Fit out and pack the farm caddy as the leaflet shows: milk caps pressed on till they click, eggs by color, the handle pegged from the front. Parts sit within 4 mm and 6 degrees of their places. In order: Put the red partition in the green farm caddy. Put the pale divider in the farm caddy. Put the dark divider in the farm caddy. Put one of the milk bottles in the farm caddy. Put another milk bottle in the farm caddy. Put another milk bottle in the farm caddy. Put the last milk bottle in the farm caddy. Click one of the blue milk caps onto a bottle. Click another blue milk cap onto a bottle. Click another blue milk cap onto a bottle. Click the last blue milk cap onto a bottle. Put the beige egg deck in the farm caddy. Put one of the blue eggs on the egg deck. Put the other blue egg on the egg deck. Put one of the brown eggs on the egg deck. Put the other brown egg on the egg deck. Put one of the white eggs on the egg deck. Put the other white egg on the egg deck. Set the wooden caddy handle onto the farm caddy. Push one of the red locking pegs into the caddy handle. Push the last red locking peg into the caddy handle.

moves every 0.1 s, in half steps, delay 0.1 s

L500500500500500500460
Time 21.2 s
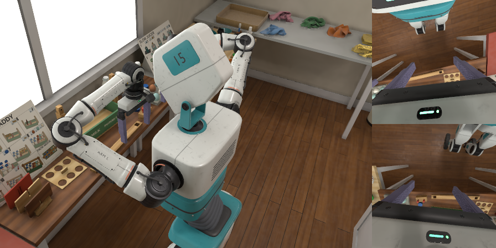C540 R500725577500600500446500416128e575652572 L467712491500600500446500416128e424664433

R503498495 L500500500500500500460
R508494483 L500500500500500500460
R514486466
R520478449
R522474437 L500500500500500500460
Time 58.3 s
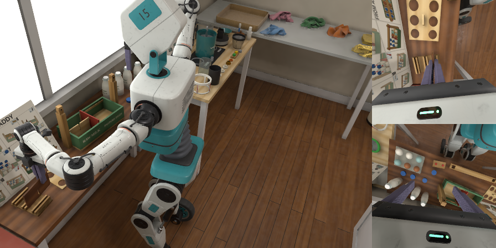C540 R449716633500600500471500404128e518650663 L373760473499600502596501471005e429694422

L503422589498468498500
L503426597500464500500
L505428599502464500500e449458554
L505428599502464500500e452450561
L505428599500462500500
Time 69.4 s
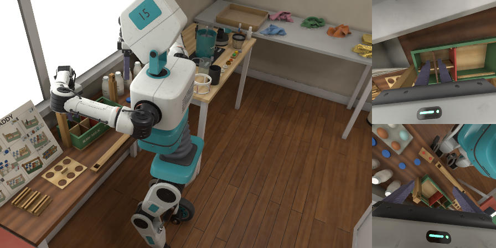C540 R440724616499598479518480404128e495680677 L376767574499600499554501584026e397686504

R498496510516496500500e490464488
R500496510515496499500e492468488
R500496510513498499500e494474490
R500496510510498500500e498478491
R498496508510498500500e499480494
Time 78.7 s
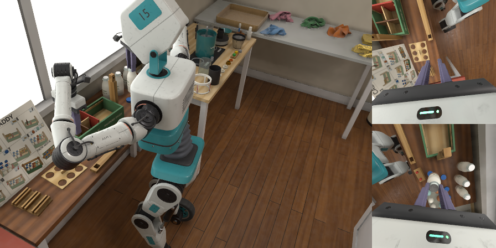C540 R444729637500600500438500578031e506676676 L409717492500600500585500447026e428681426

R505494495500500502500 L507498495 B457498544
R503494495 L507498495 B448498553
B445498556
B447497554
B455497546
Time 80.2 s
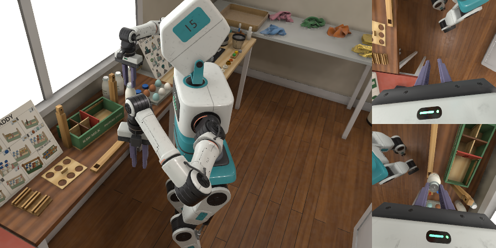C540 R445728595500600500410500543031e487676660 L477716450500600500599500489026e519681400

L502500498 B500500573
B500500573
B500500569
B500500563
B500500556
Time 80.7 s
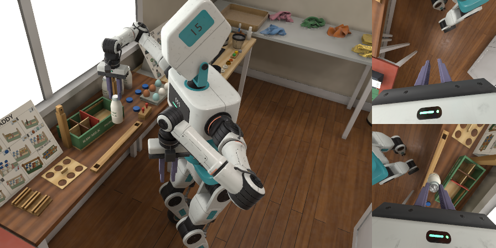C540 R432728567500600500401500517031e454676640 L502716436500600500599500517026e557681399

B500500546
L498500500 B500500534
R502498502 B500500521
B500500509
L500500502
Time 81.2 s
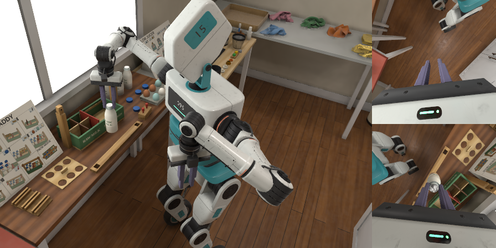C540 R429729552500600500400500503031e438676625 L516716431500600500595500530026e578681404

R500496502
hold
hold
hold
R483498502500510500500
R462498506500520500500
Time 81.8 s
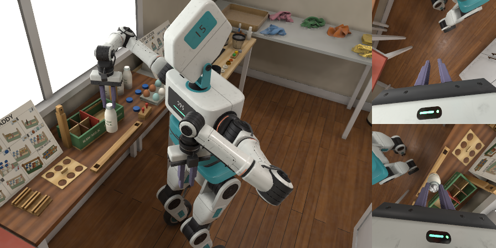C540 R429728552500600499400500505031e439677625 L516716432500600500595500530026e578681403

R432498510500536500500
R405498512500550500500
R388498514502558500500
R384498515502562502500
R392504515502558502500e486486472
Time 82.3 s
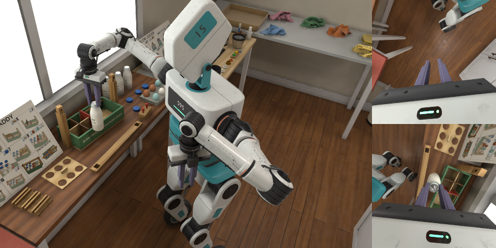C540 R408729555501600500409501541031e436677622 L516716432500600500595500530026e578681403

R407508512502550502500e486486470
R435510508501534504500e490492479
R464510504500520502500
R485504501500508502500
hold
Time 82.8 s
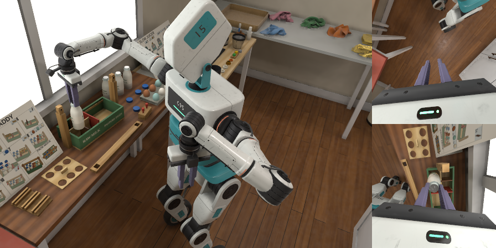C540 R387732558500600500432500574031e433675616 L516716432500600500595500530026e578681403

hold
R500496500
R500498500
R500504500
R500512500500500498500
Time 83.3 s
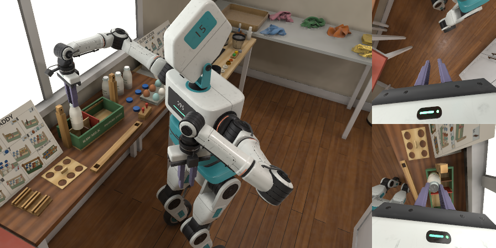C540 R386732558500600500432500573031e433675616 L516716432500600500595500530026e578681403

R500524500
R500536498
R500548500
R500558500
R500562500
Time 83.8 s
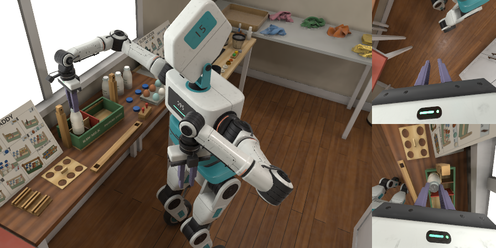C540 R386742558500600501432500573031e432679617 L516716432500600500595500530026e578681403

R500558500
R502544500
R502530500
R500520500
R500514500
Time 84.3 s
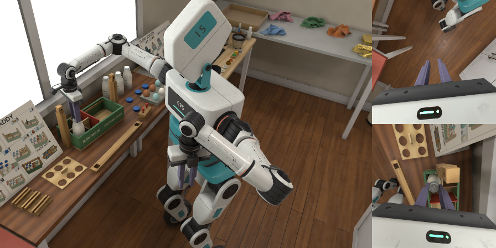C540 R386756558501600501432500573031e431683617 L516716432500600500595500530026e578681403

hold
hold
R502502500500500498523
hold
hold
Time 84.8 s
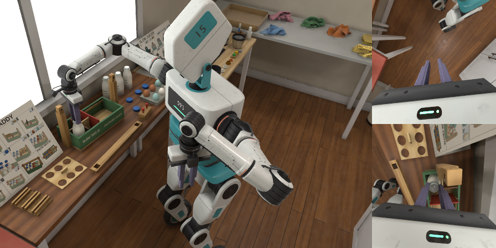C540 R386757558501600501432500573031e431683617 L516716432500600500595500530026e578681403

hold
hold
R500500500
R500496500
R500480500e504488501
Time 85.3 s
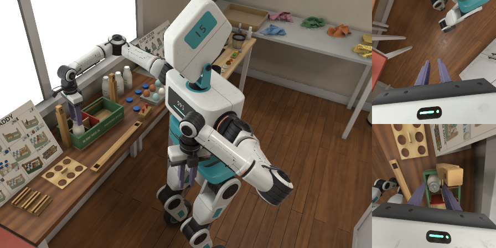C540 R386757558501600501432500573054e431683617 L516717432500600500595500530026e578681403

R502460500500498502500e505484503
R520440500500488502500e511484513
R545430502500478500500
R573430504500464500500
R595438507500452500500
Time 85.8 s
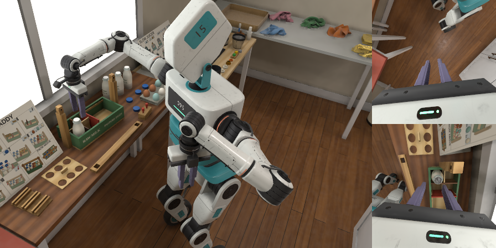C540 R396741558500600500421500561054e435680622 L516717432500600500595500530026e578681403

R607444507500448498500
R611446508500446498500
R605448507500446498500
R597454507501450496500
R574466506501464496500e512490509
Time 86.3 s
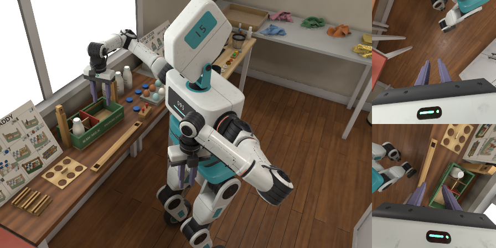C540 R424727560499600500401499515054e441682630 L516716432500600500595500530026e578681403

R549478503500476498500
R524490501500488498500
hold
hold
R500500498500500498500
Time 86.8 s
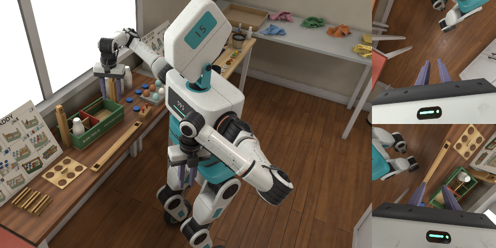C540 R431724561500600500400500504054e442680631 L516716432500600500595500530026e578681403

B507500496
R500500500 B519500489
B532499481
B543499475
B551499471
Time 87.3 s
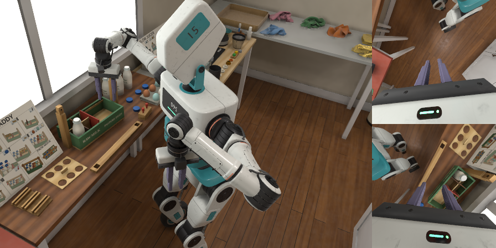C540 R422724560500600500400500510054e437680629 L500716426500600500597501525026e560681395

L498500500 B557499467
B561498465
R498500502 B561498465
B558498466
B552498469
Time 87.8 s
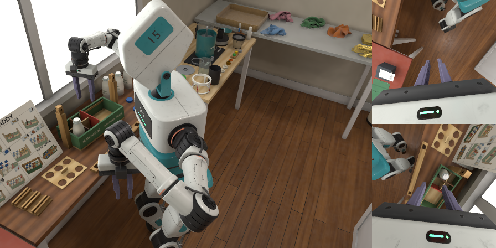C540 R397724559500600500403500523054e422680626 L457717416500600500599500512026e513681377

B544499474
R502500500 B534499481
B522499487
B509500494
B500500494
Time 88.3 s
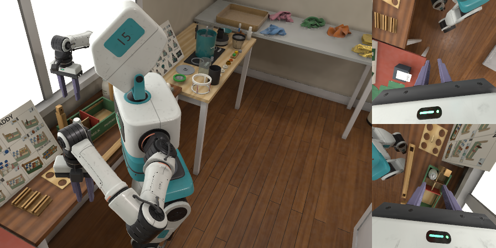C540 R385724560500600500404500529054e414680625 L435717414500600500600500505026e489681371

R504498499 B498500487
B500500475
R498502502 B501500463
B501500453
L500500502 B500500446
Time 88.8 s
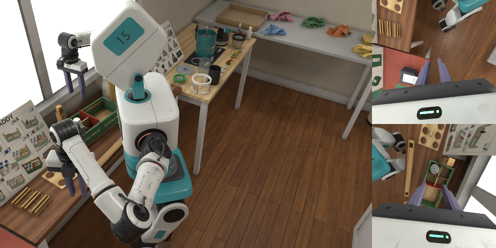C540 R391724569500600500407500538054e423680630 L427717419500600500600500496026e479681371

B500500439
B500500432
R500500502 B500500427
R502500502 B500500425
B500501424
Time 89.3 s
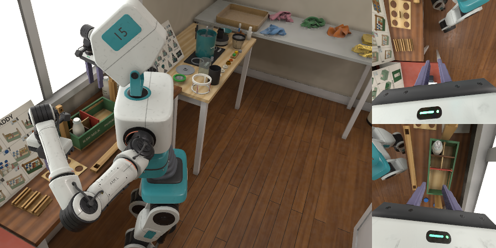C540 R412724593500600500422500562054e463681643 L405717439500600500595500468026e438681380

B500501424
B500500426
B500500430
R500500500 B500500435
B500500442
